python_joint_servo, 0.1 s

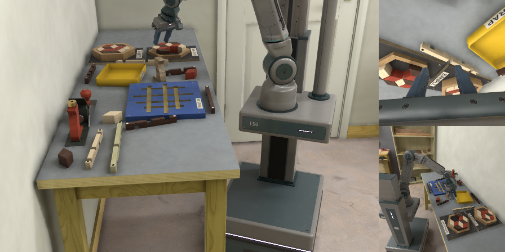R joints 64 12 -31 106 -9 39 33, -1 -525 129, -23 -40 -89, 86 -51 0, 46. Torso joints 335. Base. Camera 1702 238 648, -84 -31 -45, -34 94 -2
arm.servo_j([1.121, 0.213, -0.542, 1.851, -0.164, 0.686, 0.577])
arm.gripper.move(0.046)
torso.move(0.335)
base.move(0.000, 0.000, 0.000)

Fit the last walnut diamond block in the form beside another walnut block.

arm.servo_j([0.991, 0.186, -0.534, 1.861, -0.243, 0.730, 0.727])
